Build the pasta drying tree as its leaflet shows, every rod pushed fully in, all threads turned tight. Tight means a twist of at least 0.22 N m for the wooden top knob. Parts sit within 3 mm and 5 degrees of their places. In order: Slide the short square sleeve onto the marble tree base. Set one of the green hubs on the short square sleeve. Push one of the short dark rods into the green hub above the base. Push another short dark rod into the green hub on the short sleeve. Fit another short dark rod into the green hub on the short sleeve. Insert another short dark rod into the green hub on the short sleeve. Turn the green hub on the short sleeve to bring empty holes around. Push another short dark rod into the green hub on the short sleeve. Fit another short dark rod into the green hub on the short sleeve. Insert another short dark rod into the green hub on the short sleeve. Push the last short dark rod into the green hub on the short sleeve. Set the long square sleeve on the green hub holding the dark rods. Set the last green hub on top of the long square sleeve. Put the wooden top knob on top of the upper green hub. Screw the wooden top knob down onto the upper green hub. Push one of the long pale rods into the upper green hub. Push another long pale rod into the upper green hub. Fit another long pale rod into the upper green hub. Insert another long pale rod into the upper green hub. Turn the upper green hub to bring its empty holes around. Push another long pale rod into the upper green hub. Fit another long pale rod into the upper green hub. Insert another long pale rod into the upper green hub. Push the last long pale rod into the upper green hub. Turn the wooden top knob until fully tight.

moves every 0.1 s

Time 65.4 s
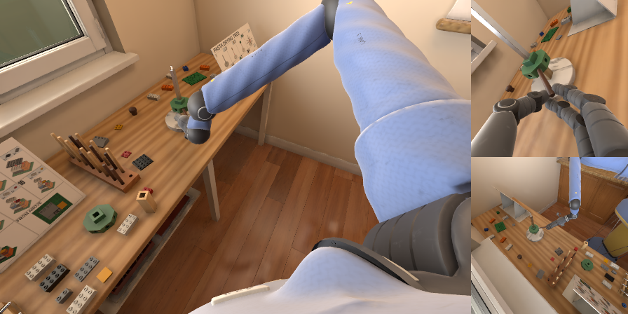C549 R445644429466550580578563494000t500489676i515513679m485503675e562534399

R497499503
R497498502
hold
R499498499
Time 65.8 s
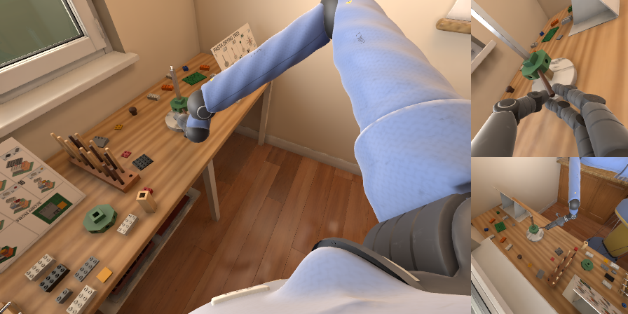C549 R444645430466550579578562494000t500489676i515513679m485503675e562534399

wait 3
Rt500508497i500486494
Rt500503499i500495498m500499500
Rt500499500i500501500m500501500
Rt500498500i500502500m500502500
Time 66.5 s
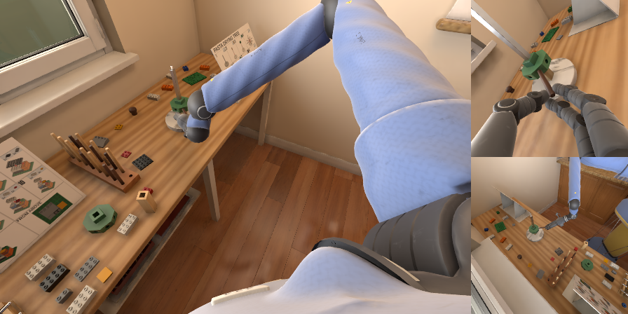C549 R444645430466550579578563494000t500489676i515514679m485503675e562534399

Rt500496500i500502500m500504500
Rt500496500i500503500m500505500
Rt500492500i500506499m500511502
Ri500504499m500511502
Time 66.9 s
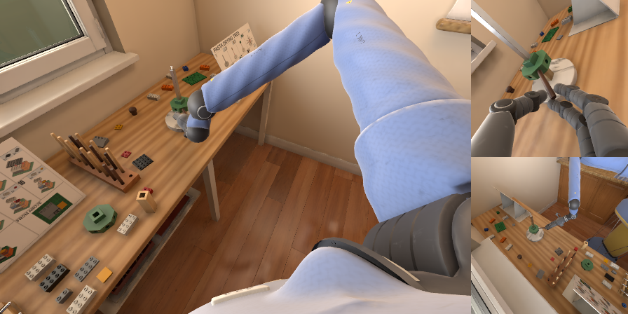C549 R444645430466550580578563494005t500484677i515517679m485507675e562534399

Rt500496500i500502499m500510502
Rm500506502
R500497498i500499500
R502492493m500502501
